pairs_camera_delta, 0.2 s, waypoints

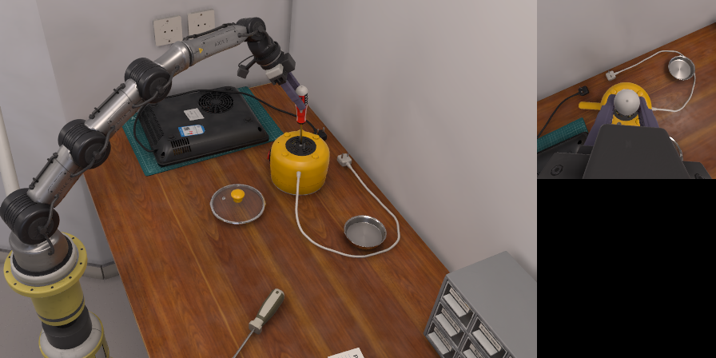R 84 -204 1548, 53 61 59, -9 73 -68, 32. Camera 1934, 3 -73 -69

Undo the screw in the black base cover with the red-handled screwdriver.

position x=+0 y=+4 z=+2 rotation rx=-0.1 ry=-12.7 rz=-12.8 grip=-32
